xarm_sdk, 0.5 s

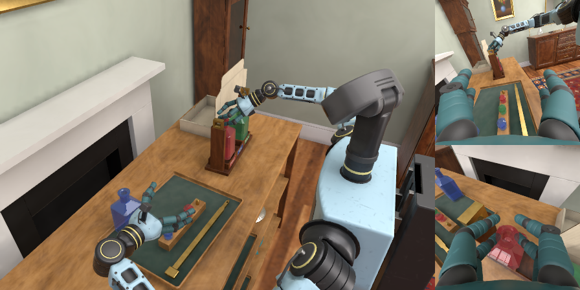R 593 -421 241, 73 41 -55, 48 -88 -1, 22, tips 19 -19 131, 19 19 131, -19 19 131, -19 -20 131. L 511 120 277, -11 -99 -8, -97 12 -21, 112, tips 19 66 131, 19 -66 131, -19 -66 131, -19 66 131. Base. Camera 133 666 937, 33 -75 -58, -91 -42 2
right.set_servo_cartesian([592.9, -421.0, 240.7, -179.2, -56.6, 28.2])
right.set_gripper_position(167)
right.move_thumb(18.6, -19.3, 130.9)
right.move_index(18.6, 18.9, 131.0)
right.move_middle(-18.6, 19.4, 131.2)
right.move_ring(-18.6, -19.8, 131.4)
left.set_servo_cartesian([510.8, 120.0, 276.6, -110.4, -76.8, -166.4])
left.set_gripper_position(850)
left.move_thumb(18.6, 66.1, 131.0)
left.move_index(18.6, -66.1, 131.0)
left.move_middle(-18.6, -66.1, 131.0)
left.move_ring(-18.6, 66.1, 131.0)
base.move(0.0, 0.0, 0.0)

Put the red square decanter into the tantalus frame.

right.set_servo_cartesian([596.4, -418.5, 234.3, -179.2, -56.5, 26.1])
right.set_gripper_position(169)
right.move_thumb(18.6, -19.5, 131.3)
right.move_index(18.6, 19.1, 131.1)
right.move_middle(-18.6, 0.0, 123.6)
right.move_ring(-18.6, -0.8, 124.4)
left.set_servo_cartesian([510.3, 120.5, 277.0, -110.5, -76.8, -166.2])
